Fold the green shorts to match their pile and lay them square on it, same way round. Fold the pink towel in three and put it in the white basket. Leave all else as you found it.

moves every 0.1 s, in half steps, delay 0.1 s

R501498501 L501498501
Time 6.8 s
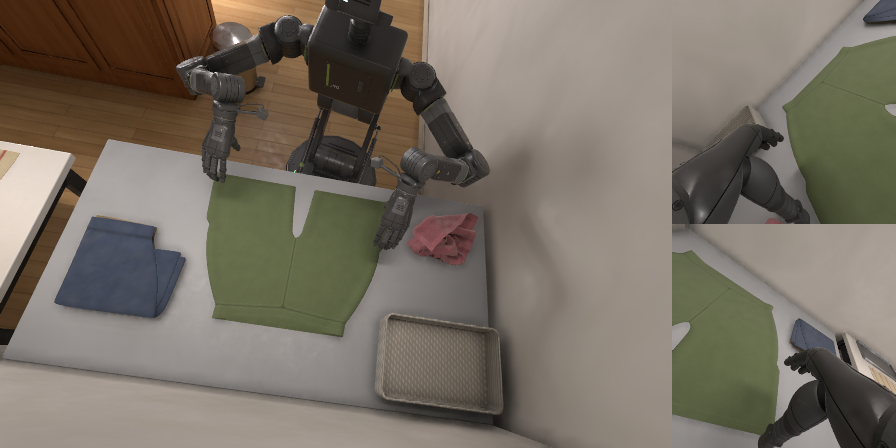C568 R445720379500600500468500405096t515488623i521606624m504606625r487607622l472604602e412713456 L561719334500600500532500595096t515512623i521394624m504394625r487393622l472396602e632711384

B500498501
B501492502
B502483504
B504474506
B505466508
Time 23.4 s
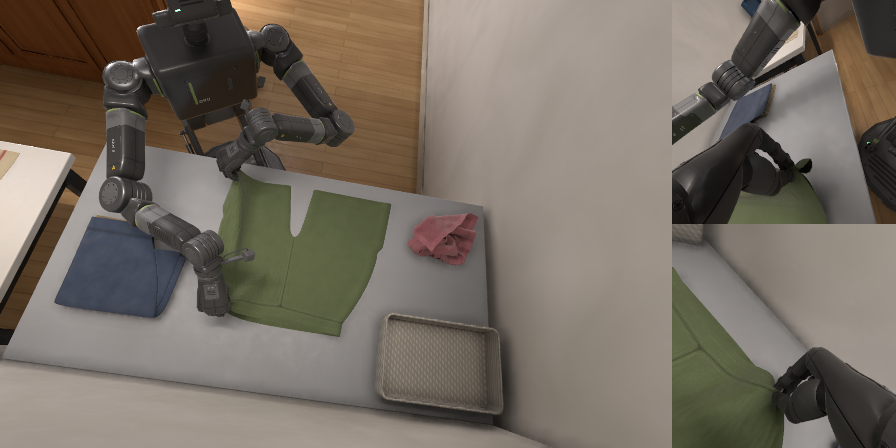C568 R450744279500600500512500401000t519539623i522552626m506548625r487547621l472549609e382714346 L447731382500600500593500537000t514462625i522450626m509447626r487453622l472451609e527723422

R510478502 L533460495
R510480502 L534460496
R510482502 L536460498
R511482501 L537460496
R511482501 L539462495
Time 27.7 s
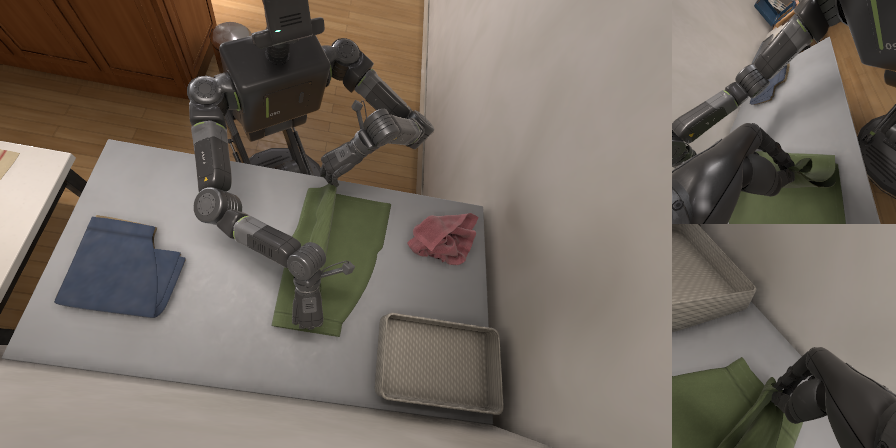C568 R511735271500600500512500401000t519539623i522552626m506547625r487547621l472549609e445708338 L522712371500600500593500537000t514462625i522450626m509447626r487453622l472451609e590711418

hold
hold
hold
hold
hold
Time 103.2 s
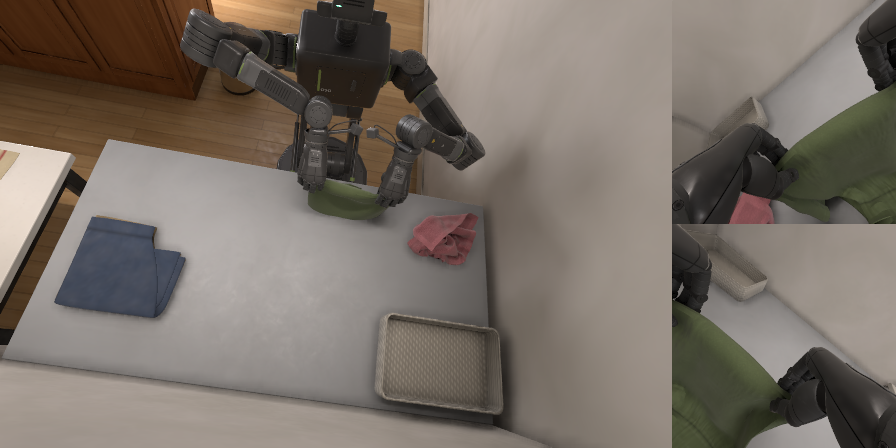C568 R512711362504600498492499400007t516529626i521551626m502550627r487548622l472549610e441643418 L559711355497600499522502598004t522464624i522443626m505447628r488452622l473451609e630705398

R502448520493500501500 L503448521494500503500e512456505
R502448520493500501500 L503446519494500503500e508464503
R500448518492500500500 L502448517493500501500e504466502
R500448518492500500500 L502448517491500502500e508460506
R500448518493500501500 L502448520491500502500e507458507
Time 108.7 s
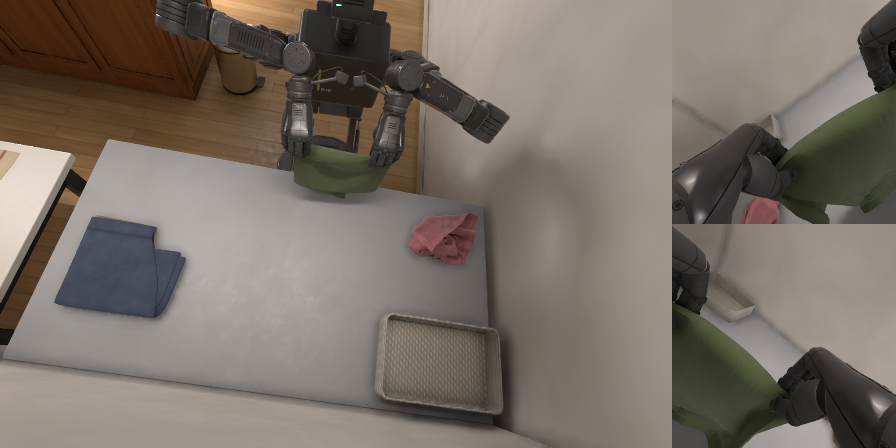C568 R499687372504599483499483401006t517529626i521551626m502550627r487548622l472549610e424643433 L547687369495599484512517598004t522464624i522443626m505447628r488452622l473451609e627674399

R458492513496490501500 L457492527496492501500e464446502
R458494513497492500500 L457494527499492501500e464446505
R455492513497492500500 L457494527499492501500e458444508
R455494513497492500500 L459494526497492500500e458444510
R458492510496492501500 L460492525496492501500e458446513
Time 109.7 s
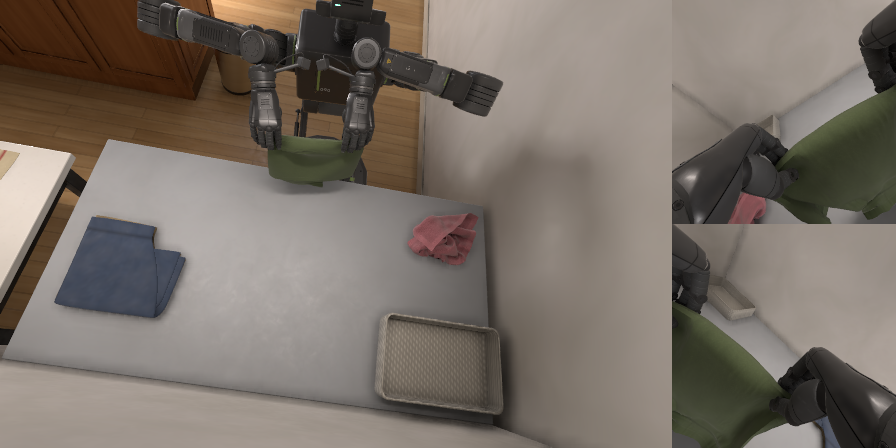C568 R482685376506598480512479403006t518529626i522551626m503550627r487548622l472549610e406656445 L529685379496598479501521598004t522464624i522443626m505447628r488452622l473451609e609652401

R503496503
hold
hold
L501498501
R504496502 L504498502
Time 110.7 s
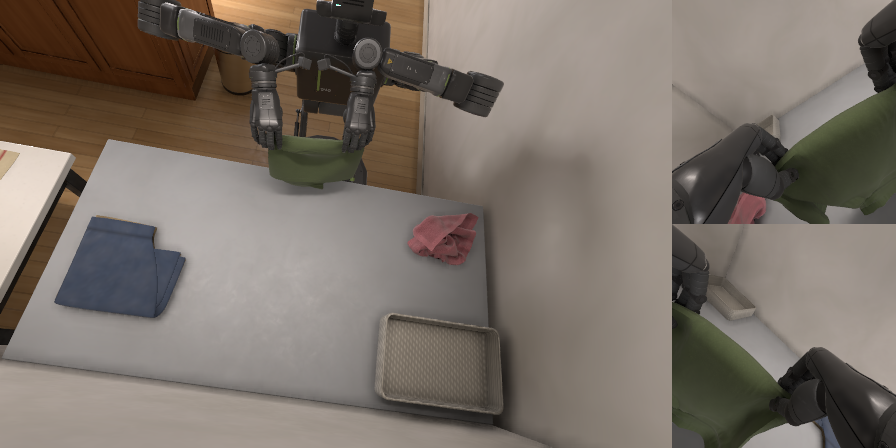C568 R482685376506598480512479403006t518530626i522551626m503550627r487548622l472549610e406656445 L529685379496598479501521598004t522464624i522443626m505447628r488452622l473451609e610652401

B501499500
B503494498
B506486496
B510477493
B513469491
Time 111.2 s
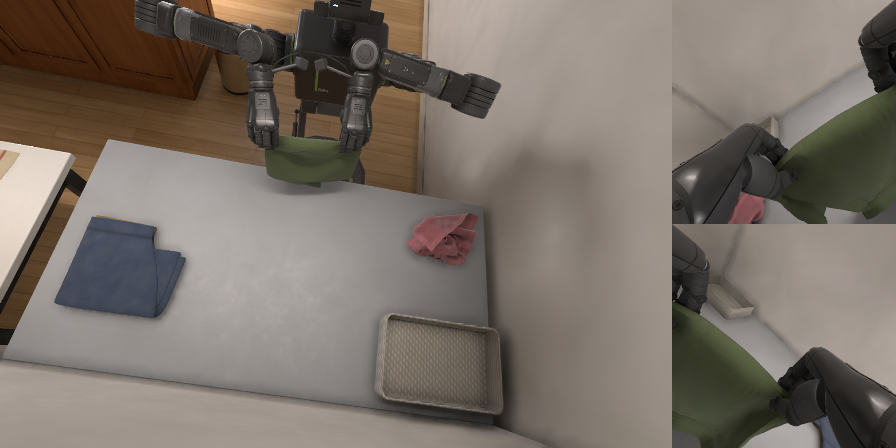C568 R476685375505598480511479403006t518529626i522551626m503550627r487548622l472549610e400656444 L524685377495598479502521598004t522464624i522443626m505447628r488452622l473451609e603652398

B516462489
B519455488
B522450486
B524445484
B525441483
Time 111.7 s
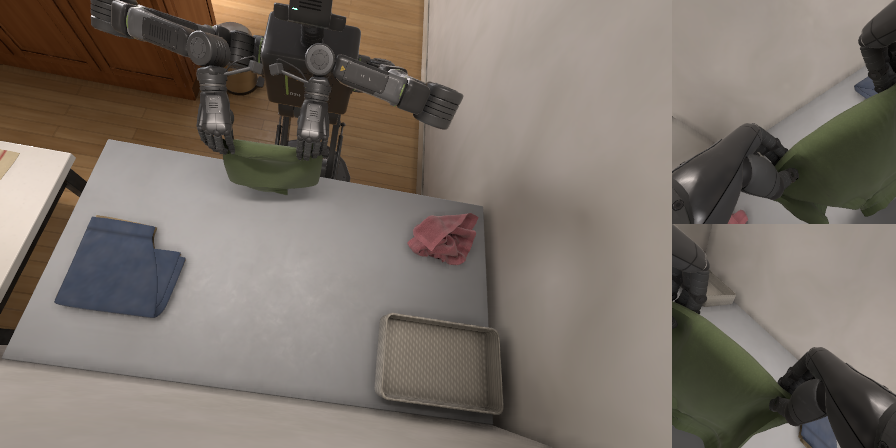C568 R449685369505598479506479402006t518529626i522551626m503550627r487548622l472549610e380656442 L496685369495598480506521598004t522464624i522443626m505447628r488452622l473451609e581652389

B526438482
R498498504499500499500 B527437482
B528436481
B527437482
B526438482
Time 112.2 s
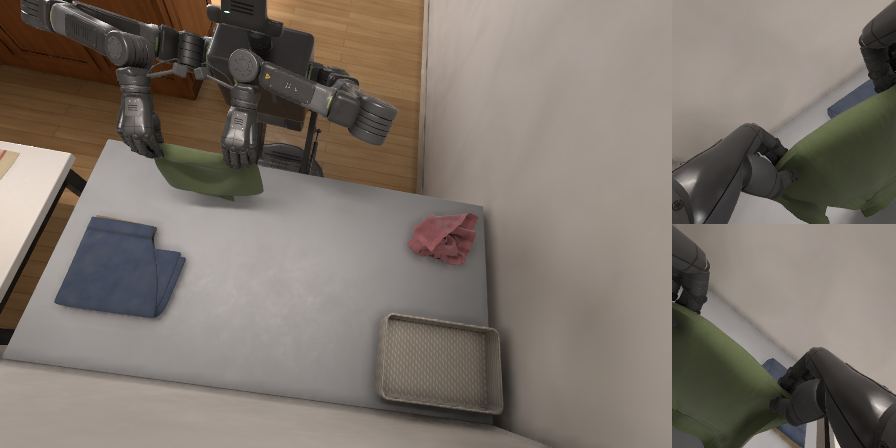C568 R401685362504598479499479402006t517529626i522551626m502550627r487548622l472549610e335656441 L448685359494598480513521597004t522464624i522443626m505447628r488452622l473451609e531652371

B525441483
B524446484
B522449486
B519455488
B516462489
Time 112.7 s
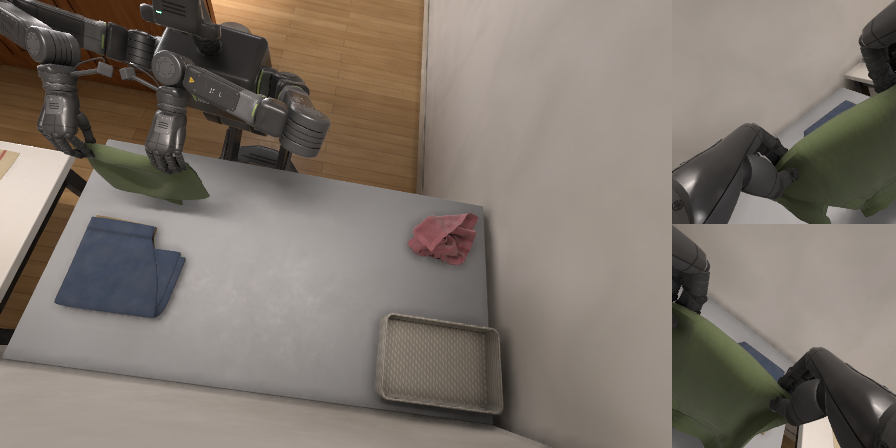C568 R364685360503598479493479402006t517529626i522551626m502550627r487548622l472549610e303656442 L411685354492598481519521596004t522464624i522443626m505448628r488452622l473451609e495652362

B513470491
B510478493
B506486496
B503494498
hold
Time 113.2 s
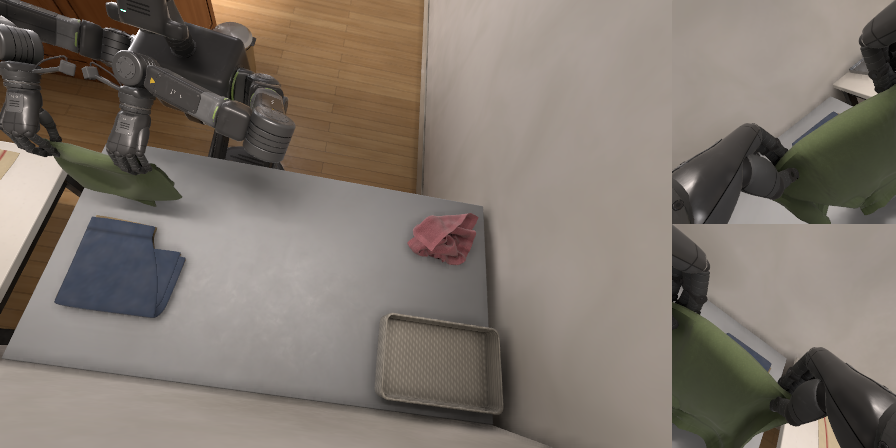C568 R351685360502598479491479403006t517529626i522551626m502550627r487548622l472549610e292656443 L398685352492598481521521596004t522463624i522443626m505448628r488452622l473451609e482652358

hold
hold
hold
R499498501 L499498501
hold
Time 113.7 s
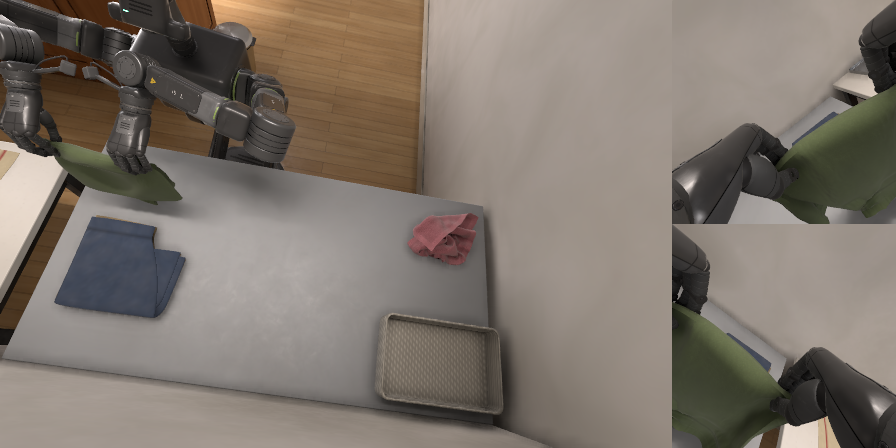C568 R351685360502598479491479403006t517529626i522551626m502550627r487548622l472549610e291656443 L398685352492598481521521596004t522463624i522443626m505448628r488452622l473451609e481652358

hold
hold
hold
hold
hold
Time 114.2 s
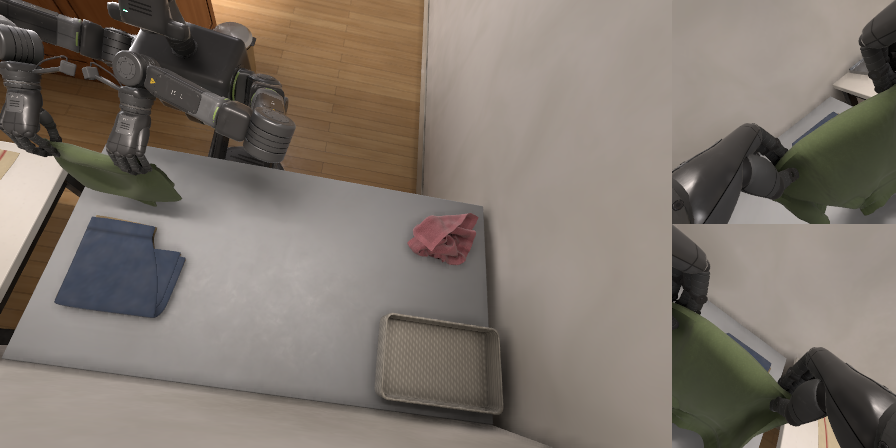C568 R351685360502598479491479403006t517529626i522551626m502550627r487548622l472549610e291656443 L398685352492598481521521596003t522463624i522443626m505448628r488452622l473451609e481652358

hold
hold
hold
hold
hold
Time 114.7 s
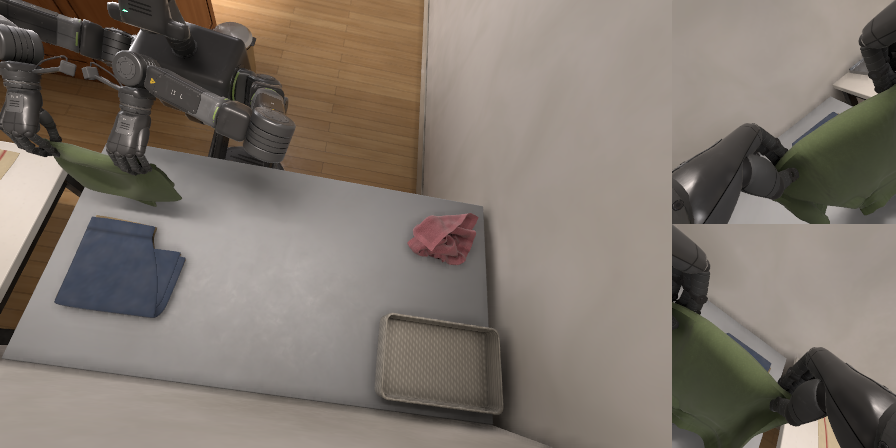C568 R351685360502598479491479403006t517529626i522551626m502550627r487548622l472549610e291656443 L398685352492598481521521596003t522463624i522443626m505448628r488452622l473451609e481652358

hold
hold
hold
hold
hold
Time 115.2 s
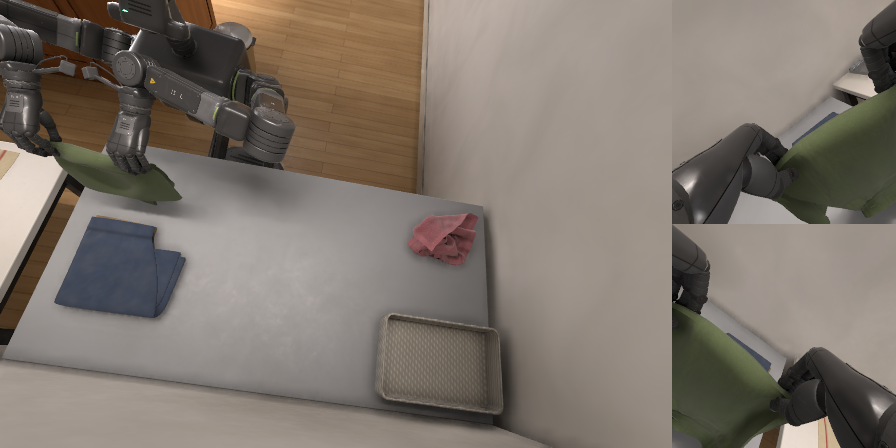C568 R351685360502598479491479403006t517529626i522551626m502550627r487548622l472549610e291656443 L398685352492598481521521596003t522463624i522443626m505448628r488452622l473451609e481652358

hold
hold
hold
R503496500 L503498500
R502498493 L502498493
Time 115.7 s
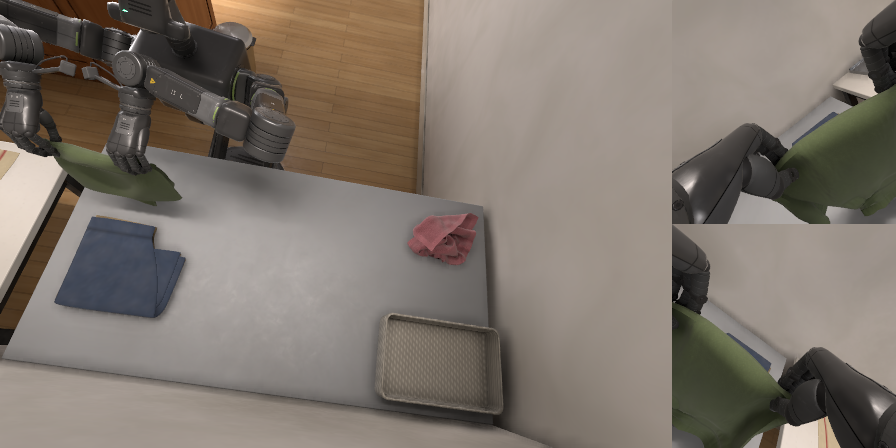C568 R351685360502598479491479403006t517529626i522551626m502550627r487548622l472549610e291656443 L398685352492598481521521596003t522463624i522443626m505448628r488452622l473451609e481652358

R502502482 L502500485
R500506467 L502504472500498500500
R499508460500498500500 L502508463
R500510457 L501510459
R498512459 L499512460499498501500
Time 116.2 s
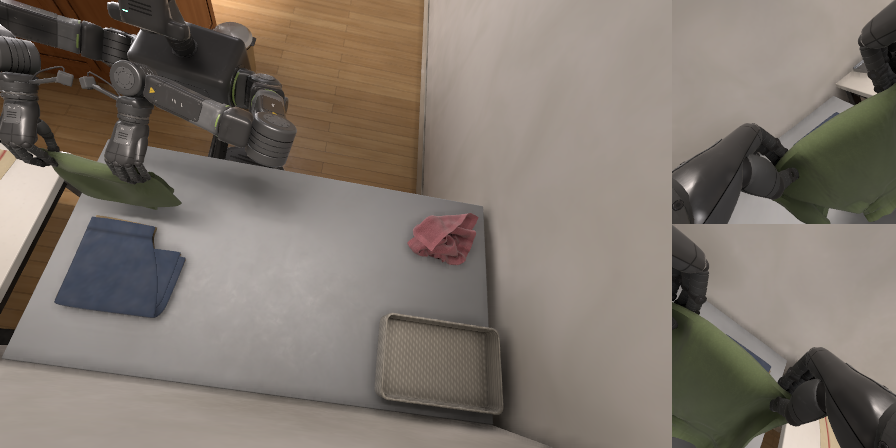C568 R351687353502598479492479403006t517529626i522551626m502550627r487548622l472549610e292656439 L398687346492598481520520596003t522463624i522443626m505448628r488452622l473451609e482654357

R499512460 L499512463
R498514462500498500500 L499514463
R498516464e507500478 L498518464500498500500
R498520464501500501500 L498520464501498499500
R496524466503502500500 L498522467501500499500
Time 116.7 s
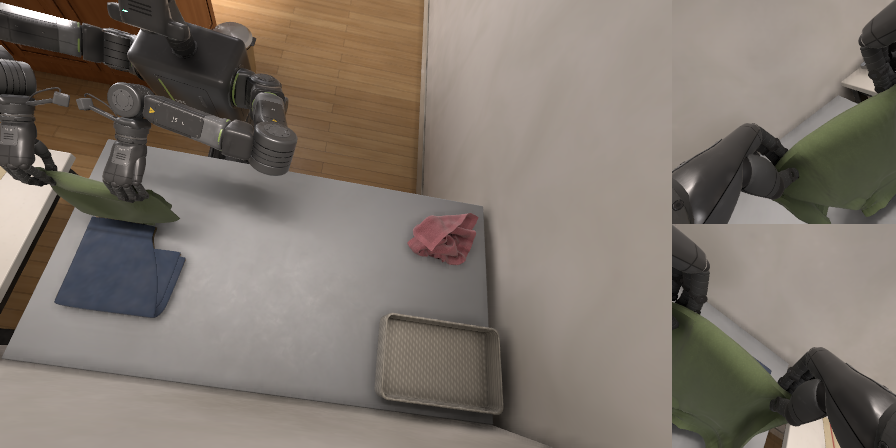C568 R350692341502598480493480402006t517529626i522551626m502550627r487548622l472549610e294656431 L397692335493598481519520596003t522463624i522443626m505448628r488452622l473451609e483660354

R498526467503500500500 L497526470503500500500
R496530469 L497530470503500500500e503518492
R497532470503500500500 L497532470503500500500e502516493
R496532471 L497532470
R497530470503500500500 L496532469503500500500
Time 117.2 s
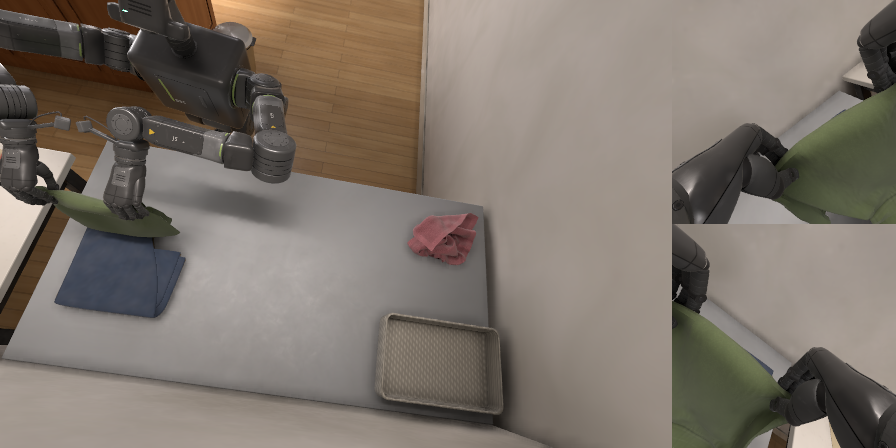C568 R349700334502598483493483402006t517529626i522551626m502550627r487548622l472549610e296658426 L396699328493598483519518597003t522463624i522443626m505448628r488452622l473451609e483663352

R496530469503500500500 L496532469
R496528469503500500500 L498528467503500500500
R498528467503500500500 L498526467504500499500
R498526467504500499500 L498526464504500499500
R496524466 L496526466503500500500
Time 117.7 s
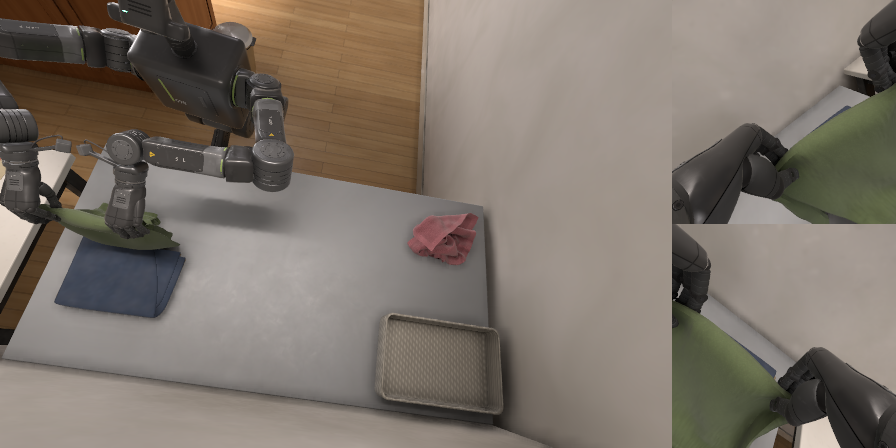C568 R348708324503599486493486401006t517529626i522551626m502550627r487548622l472549610e298662417 L395708318494599487519514597003t522463624i522443626m505448628r488452622l473451609e482670349

R496524466503500500500e516506470 L496524466503500500500
R498524464503500500500 L496524466503500500500
R496526466504500499500 L496526466504500499500
R496528466504500499500 L496528466504500499500
R495528467 L496528466504500499500
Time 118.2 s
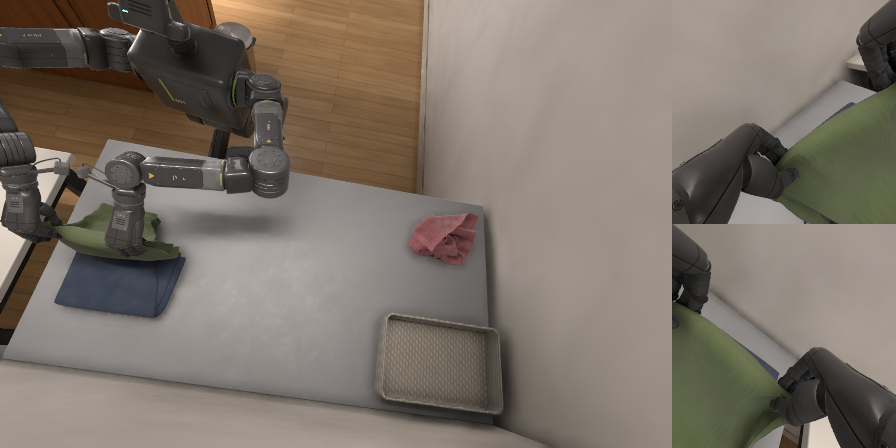C568 R346716315503599490493490401006t517529626i522551626m502550627r487548622l472549610e302665410 L393716309495599491520510598003t522463624i522443626m505448628r488452622l473451609e480675348

R496526469503500500500 L498528467503500500500e490514495
R496528469503500500500 L496528469503500500500
R498530467506502500500 L496528469503500500500
R496530469 L496530469504500499500
R496530469504500499500 L496530469504500499500
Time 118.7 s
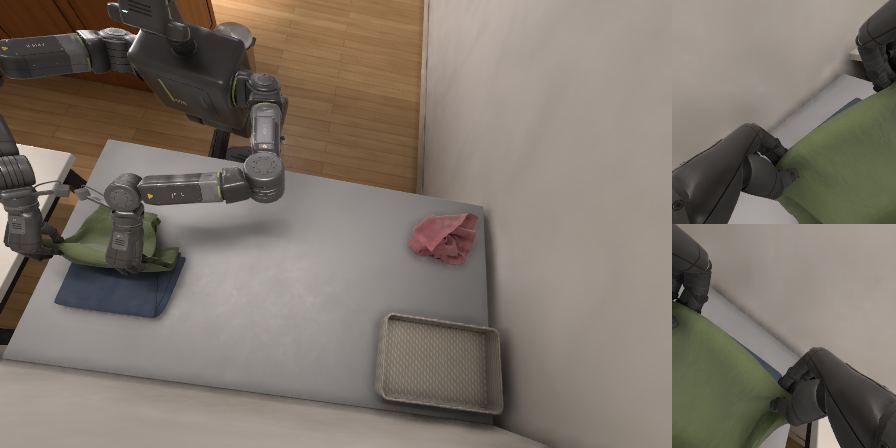C568 R345723307503600493493494400006t517529626i521551626m503550627r487548622l472549610e305668404 L392723301496600494520507598003t522463624i522443626m505448628r488452622l473451609e478678346

R496528471504500499500 L497530470
R497524476503500500500 L497524476503500500500
R499516484 L499516484
R499506493 L499506493
hold
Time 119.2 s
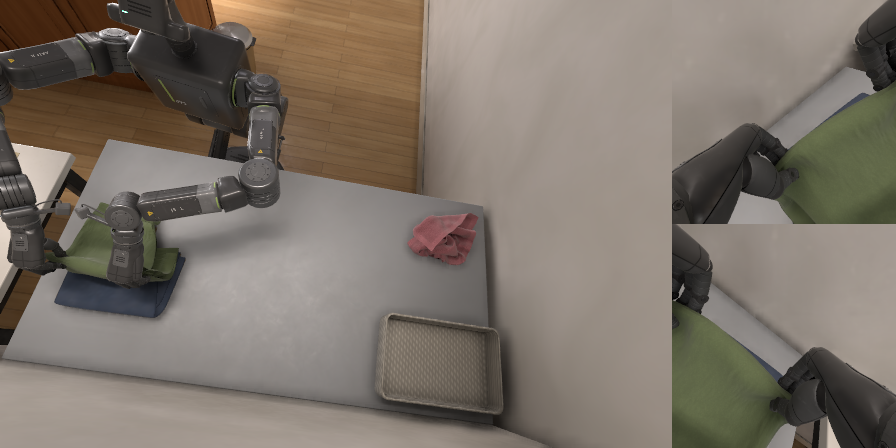C568 R344729301503600496493496400006t517529626i521551626m503550627r487548622l472549610e308673398 L392730295496600497520504598003t522463624i522443626m505448628r488452622l473451609e475683345

R501498501
hold
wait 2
R503500497503500500500 L503502497501500501500
R503504492 L503506492503500500500
R504510483504500499500 L504510483
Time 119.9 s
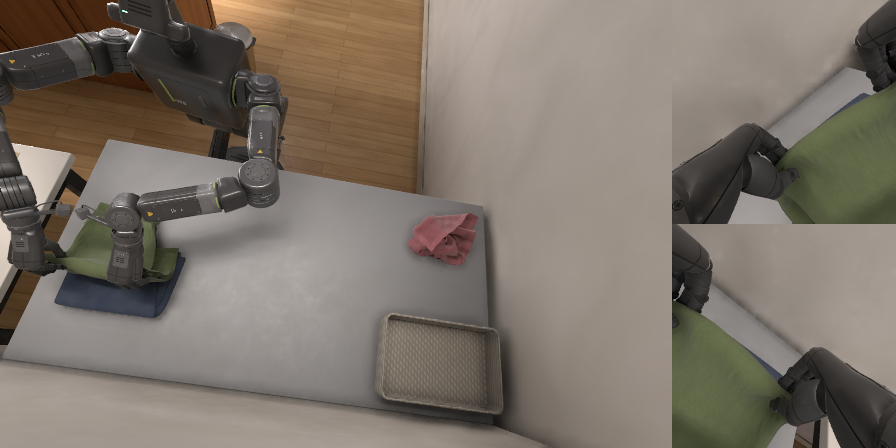C568 R344730301503600496493496400006t517529626i521551626m503550627r487548622l472549610e309673397 L391730294496600497520504598003t522463624i522443626m505448628r488452622l473451609e474683345

R503514479504500499500 L503514479504500499500
R504518478 L504516478m500517490
R503518479504500502500 L504518478506500500500
R503516479504500502500 L503518479
R503516479504500499500 L501518480503500500500
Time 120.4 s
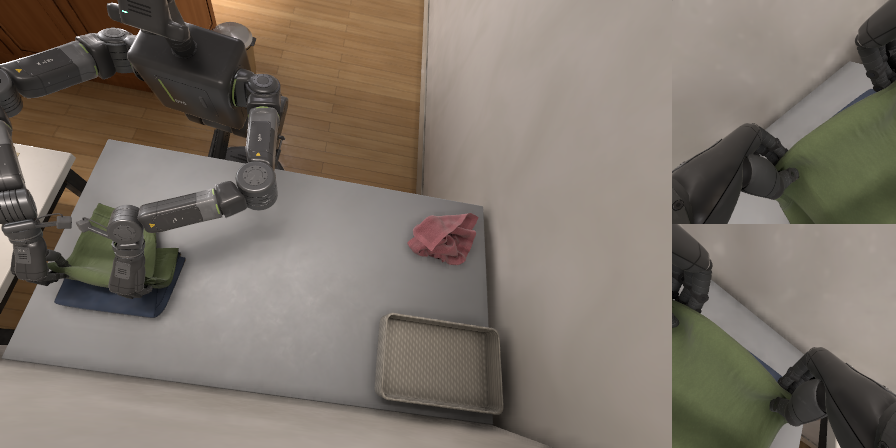C568 R345734295504600500494500400006t517529626i521551626m503549627r487548622l472549610e314677392 L392734289497600501520500598003t522463624i522443626m504448628r488452622l473451609e472686345

R500518479504500499500 L501518480503500500500
R498520480 L500518479504500499500e482508500
R498518480504500502500 L498520480504500499500
R498520480506500500500 L497518481504500499500
R500520482506500500500 L498520480506500500500
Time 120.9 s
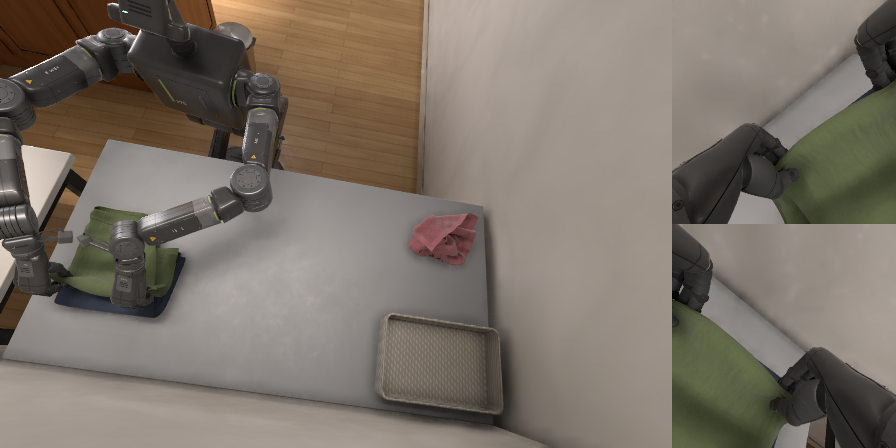C568 R345740290504600504494504400006t517529626i521551626m503549626r487548622l472549610e320682387 L392740283497600505520496598003t522463624i522443626m504448628r488452622l473451609e468689344

R498522483506500500500 L497520481506500500500
R498520483506500500500 L497520481504500499500
R497522484504500499500 L497520484504500499500
R499518487504500499500 L498516486504500499500
R498514491 L499512490
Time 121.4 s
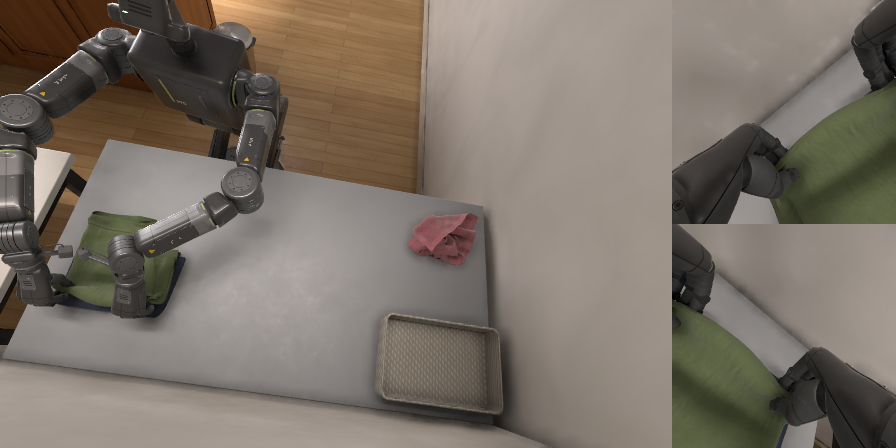C568 R344746284504599509494510401006t517529626i521551626m503549626r487548622l472549610e329689381 L391746278498599510520491597003t522463624i522443626m504448628r488452622l473451609e461693344

R499506496 L500506494501500499500
L501504499
hold
hold
hold
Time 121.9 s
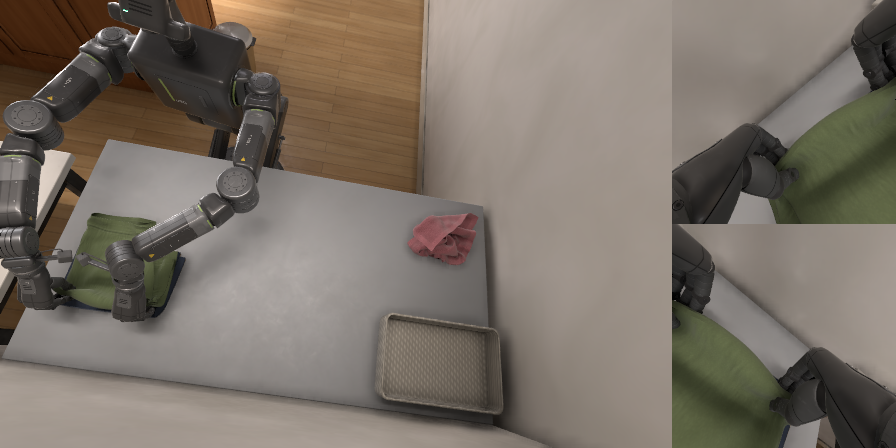C568 R344746283504599510494511401006t517529626i521551626m503549626r487548622l472549610e332690380 L391747277498599511521489597003t522463624i522443626m504448628r488452622l473451609e460694345

R499504501t503542481i498481491m502491494r499503501l499504501 Lt498467484i497520491m501512493r499497501l498497501
Rt500516495i500506501m500513501r498517503l496516503 Lt494493497i499498499m499490499r498483503l495481503
Rt498483500i500533502m499534501r497539502l497537500 L501502499t493525502i502478501m499468500r499466502l498463500
Rt498469499i500539500m501537500r500535500l501539497 Lt494538501i504467500m500465499r499461499l501462497
Rt498464498i499531497m503527498r501526497 Lt495541499i503469498m501474498r501475498
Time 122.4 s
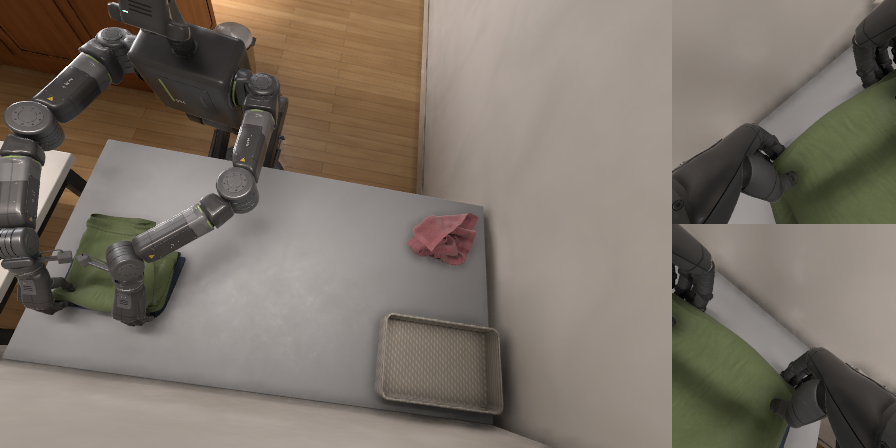C568 R344747283504599511494511401033t516524625i521572629m502573628r485576625l468576612e332691380 L391747277499599511521489597032t517474625i520428627m503427628r486427625l469422612e460694345

R501494504500500500500t499472496i500516497m502515497r503513497l503511497 Lt497530495i501482498m501485497r502488498l503490497
Rt500483496i500505498l502505498 Lt498518495i500494499r502494498l502495498
Rt500498499 Lt500501499r501496499
Rt500507502 L500496503t501492502i500501500
Rt500509502 Lt501490503
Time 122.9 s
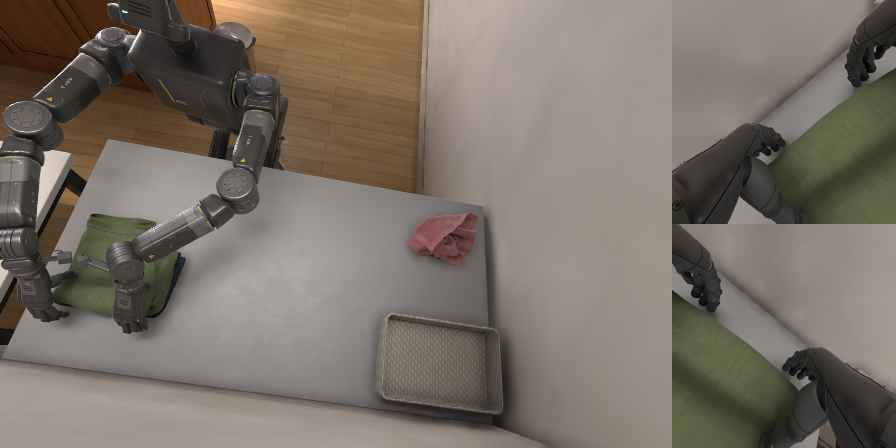C568 R344747283504599511494511401086t515493623i521594625m504595625r488595622l473596607e331691380 L391747277499599511520489597087t514507623i521405625m504405625r488405622l472404607e460694344

hold
R500496503
L500496503
hold
hold
R500496503 L501496501
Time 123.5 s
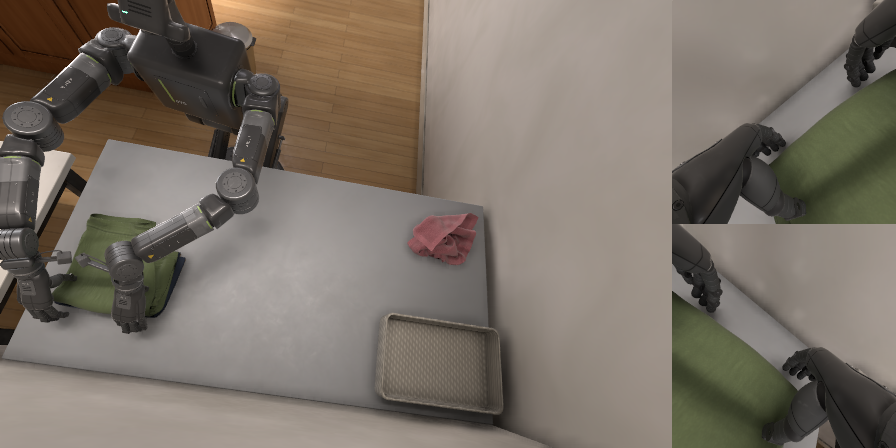C568 R344747283504599511494511401081t515499624i521594625m504595625r488595622l473596607e332691380 L391747277499599511521489597081t515501624i521405625m504405625r488405622l472404607e460694345

L500496500
hold
hold
R500496503
L500496503
hold
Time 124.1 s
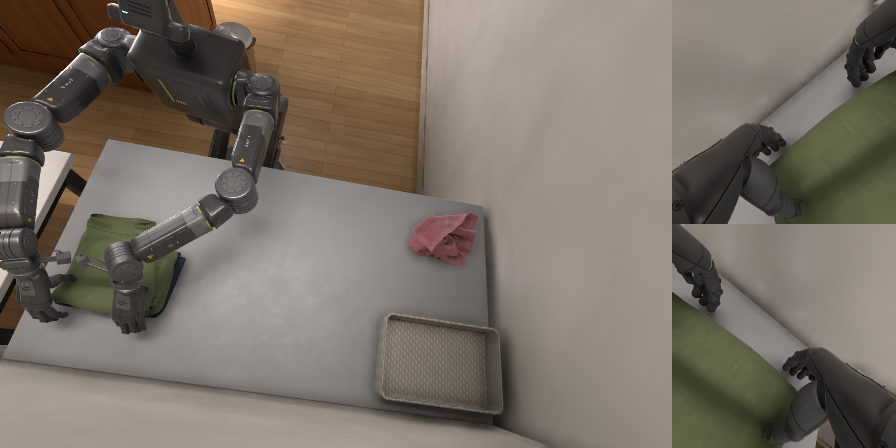C568 R344747283504599511494511401081t515499624i521594625m504595625r488595622l473596607e332691380 L391747277499599511521489597081t515501624i521405625m504405625r488405622l472404607e459694345

R500498503
hold
R500496503 L501496501
hold
L500496503
hold
R500496503 L499496501
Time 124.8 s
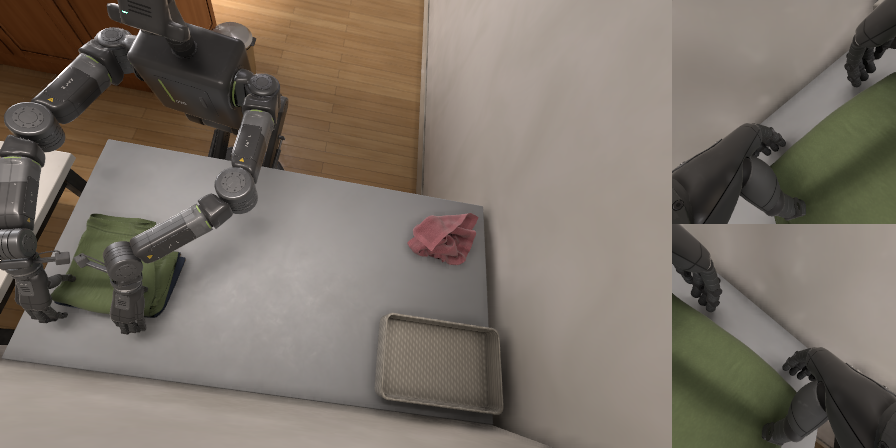C568 R343746282504599511494511401081t515499624i521594625m504595625r488595622l473596607e332691380 L390746276499599511520489597081t515501624i521405625m504405625r488405622l472404607e459694345

hold
R501488504 L500488503
R500476506496500501500 L503474503497500500500
R500456508493502501500 L503456506493500501500
R501442513491502502500 L502440509491500502500
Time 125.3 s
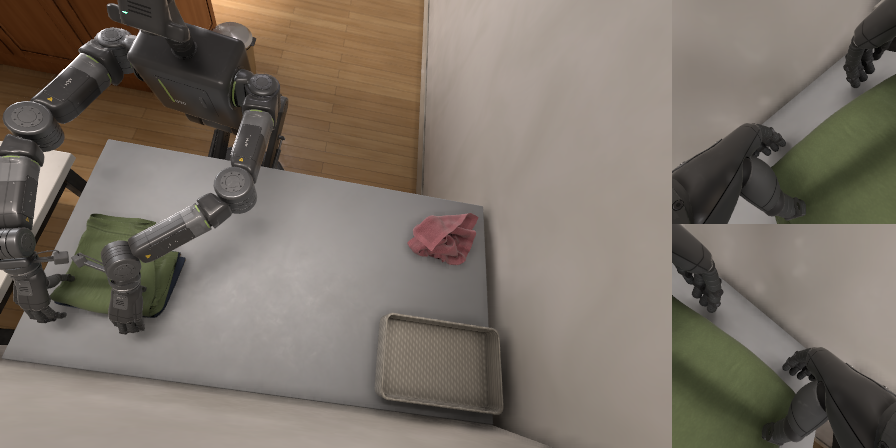C568 R343744282504599510494510401081t515499624i521594625m504595625r488595622l473596607e332689380 L390744276499599511521490597081t515501624i521405625m504405625r488405622l472404607e459693345

R502436514491502502500 L504434510491500502500e515464502
R505440517493500501500 L506440513493502501500
R505448520496500501500 L509448516494502500500
R504454526 L513454521496502498500
R507454532499500501500e480460523 L517454525497504500500
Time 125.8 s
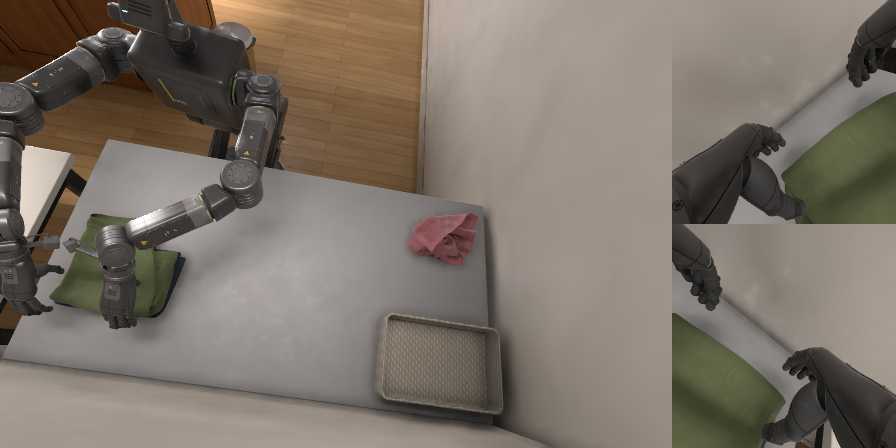C568 R344731285503600503493504400081t515499624i521594625m504595625r488595622l473596607e324680385 L391730279498600504521497598081t515501624i521405625m504405625r488405622l472404607e464685345

R508454542e473460530 L521454532499504499500
R511456549499500501500 L526456538499504499500
R511458554 L529458544
R511462560499500501500 L533462549499504499500
R512464564 L537464553
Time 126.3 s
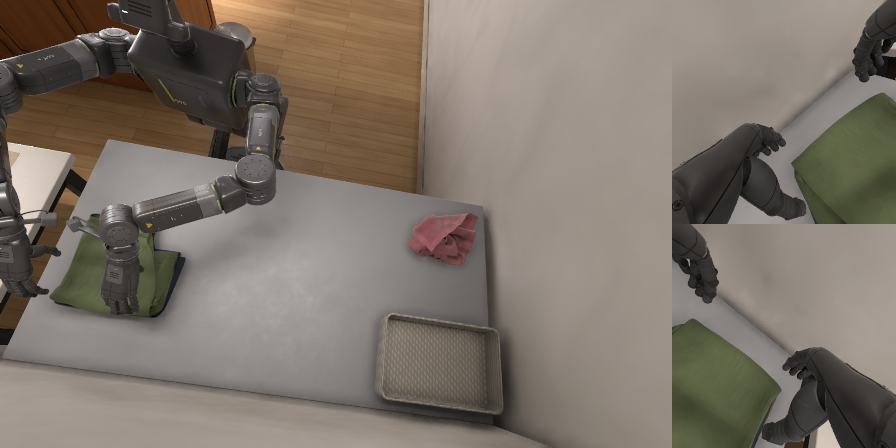C568 R346719297502600502493502400081t515499624i521595625m504595625r488595622l473596607e315668395 L397719288499600502524499597081t515501624i521405625m504405625r488405622l472404607e476679346

R513470572 L542468556499504499500e556480512
R516472577500500503500 L545472562e559480515
R517476584 L549478566500504500500e560484516
R519480590 L551482572500504500500
R517486584500500500500 L549486566
